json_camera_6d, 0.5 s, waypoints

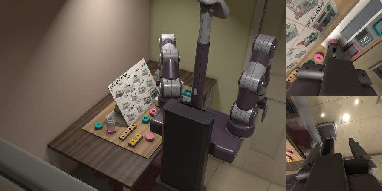R 590 106 1757, 0 81 58, 85 30 -42, 94. L 131 -24 2226, -1 72 70, 100 -1 2, 12. Base. Camera 2250, 0 -81 -58
{"right": {"position": [0.590, 0.106, 1.757], "rotation": [0.521, -0.496, 0.695, 0.854, 0.303, -0.424], "gripper": 0.094}, "left": {"position": [0.131, -0.024, 2.226], "rotation": [-0.026, -0.698, 0.716, 1.000, -0.014, 0.022], "gripper": 0.012}, "base": [0.000, 0.000, 0.000]}

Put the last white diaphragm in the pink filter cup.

{"right": {"position": [0.590, 0.107, 1.757], "rotation": [0.521, -0.497, 0.694, 0.854, 0.303, -0.424], "gripper": 0.094}, "left": {"position": [0.131, -0.019, 2.230], "rotation": [-0.026, -0.698, 0.716, 1.000, -0.014, 0.022], "gripper": 0.009}, "base": [0.000, 0.000, 0.000]}
